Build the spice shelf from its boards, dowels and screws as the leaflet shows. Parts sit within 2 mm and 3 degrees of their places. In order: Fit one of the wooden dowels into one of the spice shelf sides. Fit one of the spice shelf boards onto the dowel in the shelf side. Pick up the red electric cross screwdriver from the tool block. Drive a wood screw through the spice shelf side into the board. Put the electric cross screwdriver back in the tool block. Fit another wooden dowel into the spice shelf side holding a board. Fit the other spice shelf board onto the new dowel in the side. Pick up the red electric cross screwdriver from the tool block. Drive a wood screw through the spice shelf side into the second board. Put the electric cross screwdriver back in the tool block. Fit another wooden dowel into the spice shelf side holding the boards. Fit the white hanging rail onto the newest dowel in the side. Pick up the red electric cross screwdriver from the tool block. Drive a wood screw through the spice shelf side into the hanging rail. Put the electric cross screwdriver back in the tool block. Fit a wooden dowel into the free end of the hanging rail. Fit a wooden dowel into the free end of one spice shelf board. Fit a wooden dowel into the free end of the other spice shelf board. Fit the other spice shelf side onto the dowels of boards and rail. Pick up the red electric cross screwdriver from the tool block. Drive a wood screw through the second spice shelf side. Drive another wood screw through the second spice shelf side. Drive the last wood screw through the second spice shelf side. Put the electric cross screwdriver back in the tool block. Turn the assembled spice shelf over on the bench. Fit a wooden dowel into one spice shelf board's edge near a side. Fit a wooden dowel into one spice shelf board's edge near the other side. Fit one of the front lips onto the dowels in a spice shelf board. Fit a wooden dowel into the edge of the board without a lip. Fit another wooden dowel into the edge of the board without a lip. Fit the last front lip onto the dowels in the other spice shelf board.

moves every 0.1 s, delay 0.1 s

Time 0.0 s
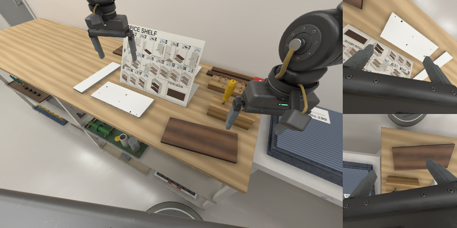C551 R548578299500600500401500513110e606486281 L450570370500600500401500513110e415494317 E507551

hold
B500500496
B500500486
B500500472
R502500499 L502499500 B500500458
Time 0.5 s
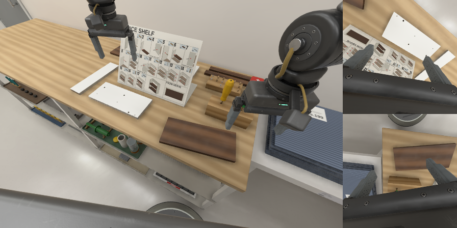C551 R549578299500600500401500513110e606486281 L450570370500600500401500513110e416494317 E507551

L503499500 B500500446
L503499500 B500500438
L502500500 B500500430
B500500427
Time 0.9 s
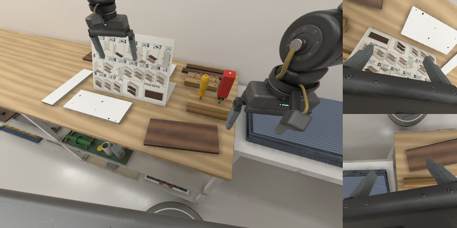C551 R549578299500600500401500513110e604486284 L450570370500600500401500513110e413494315 E507551

B500500426
B500500429
B500500433
B500500440
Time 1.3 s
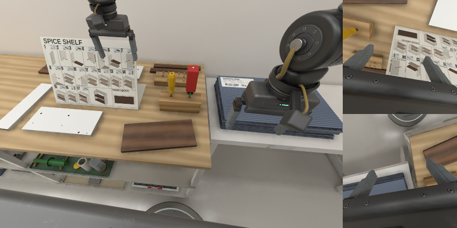C551 R549578299500600500401500513110e604486283 L450570370500600500401500513110e413494315 E507551

B500500450
B500500461
L498500499 B500500475
B500500489
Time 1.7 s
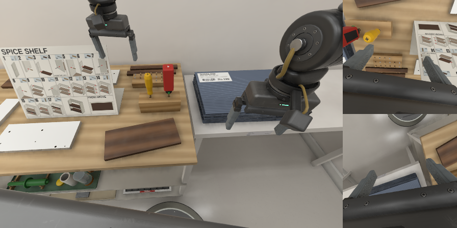C551 R549578299500600500401500513110e605486282 L450570370500600500401500513110e414494317 E507551

R498500501 L497500499
hold
hold
hold
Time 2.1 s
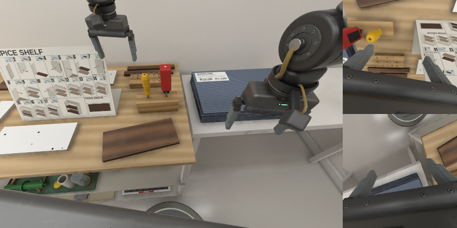C551 R548578300500600500401500513110e606486281 L450570370500600500401500513110e415494317 E507551

hold
L506500507502500500460
L511500516504500501460
L515501533506500501460
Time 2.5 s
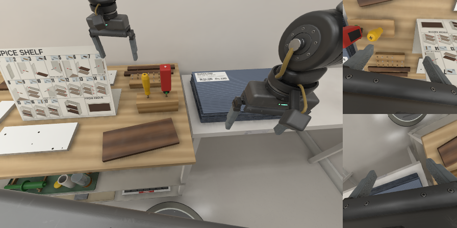C551 R548578300500600500401500513110e606486281 L452570373500600502401499513096e418495318 E507551

L515503547508500501460
L509509559510499501460
L500515563511499501460
L492524559510498500469
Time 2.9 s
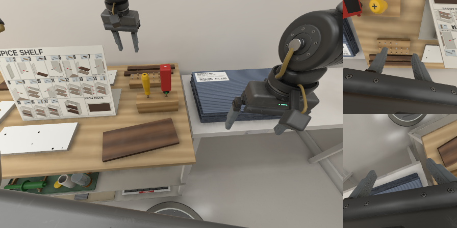C551 R548578300500600500401500513110e605486281 L455573394498599514401497511038e432503325 E507551

L489531552509497500500
L489540542509496499500e505544521
L492547534508495499500e498548519
L493556525507493499500
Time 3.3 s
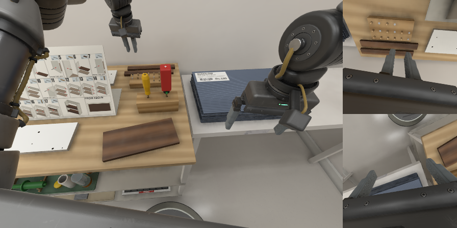C551 R548578300500600500401500513110e606486281 L452586410498597524400497507022e437515331 E507551

L495560518507493499500
L497560510507492498500
L499554504506492498500
L501541500504494498500
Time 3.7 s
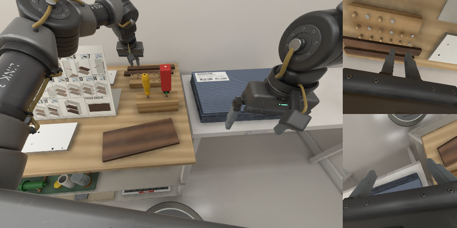C551 R548578299500600500401500513110e606486281 L451610416497595531400498496022e432532337 E507551

L502528498503496498500
L501513499
L500505499
hold
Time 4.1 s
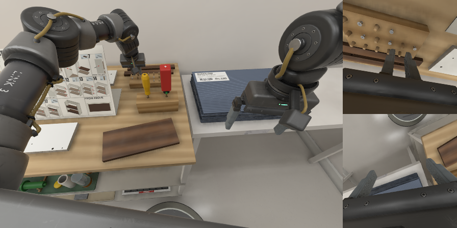C551 R548578300500600500401500513110e606486281 L451620416497594534400500491022e428539338 E507551

hold
hold
L499503500
L498506500
L498511500
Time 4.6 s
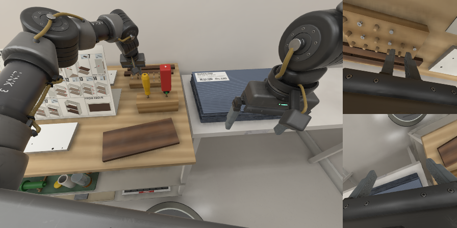C551 R548578300500600500401500513110e606486281 L451620416497594534400500491022e427540338 E507551

L498514500
L499513499
L499508500
L500504500
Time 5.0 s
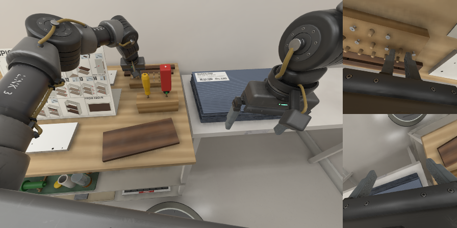C551 R548578299500600500401500513110e606486281 L450625416497594534400500491022e427543338 E507551

hold
hold
L500500499500500500478
hold
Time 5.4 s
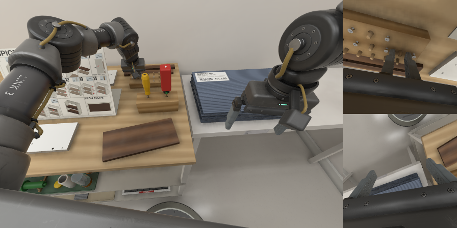C551 R548578300500600500401500513110e606486281 L450626416497594534400500491022e427544338 E507551

hold
hold
hold
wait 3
L500496500
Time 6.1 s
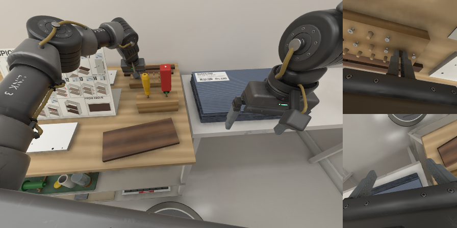C551 R548578300500600500401500513110e606486281 L450626416497594534400500491006e427544338 E507551

L500492500
L500484499
L501477497
L503470491501500499500
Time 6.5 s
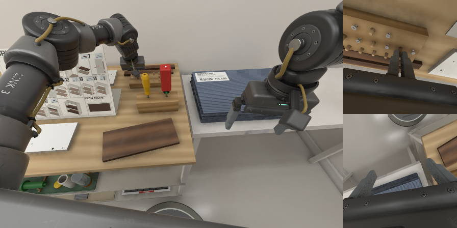C551 R548578300500600500401500513110e606486281 L450620415497594535400500491006e426540338 E507551

L505468481501501497500
L506466467503501494500
L507466456504501492500e445474482
L505467448505501491500e443477478
